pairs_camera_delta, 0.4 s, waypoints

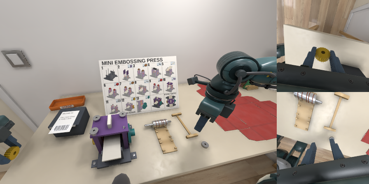R 221 112 358, -2 81 58, 73 -39 57, 39. L -422 201 334, 0 81 58, -19 -57 80, 37. Base. Head -8 35. Camera 1306, 0 -82 -57

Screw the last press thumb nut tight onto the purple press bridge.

R: position x=+54 y=+55 z=+28 rotation rx=+0.1 ry=-27.0 rz=-19.9 | L: position x=+0 y=+0 z=+0 rotation rx=+0.0 ry=+0.0 rz=+0.1 grip=-37 | base forward=+0 left=+0 turn_left=+0.0
